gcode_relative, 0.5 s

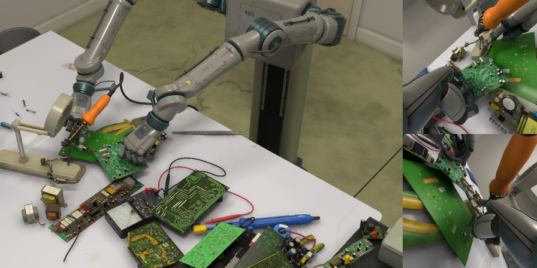R 717 -301 750, 35 -12 -93, 81 54 23, 0, tips 20 74 97, 31 132 101, 5 29 74, -8 26 69, -18 29 64. L 715 -87 766, -6 -8 -100, -91 42 2, 0, tips 17 -33 105, 19 -61 105, 7 -33 70, -8 -28 64, -17 -31 57. Camera 1814 750 2033, -66 -38 -65, -50 86 1

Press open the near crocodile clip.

T1 G91 G1 X1.3 Y0.7 Z12.9
T1 M100 (index) 1.0 -2.3 1.2
T2 G91 G1 X0.0 Y-0.2 Z0.0
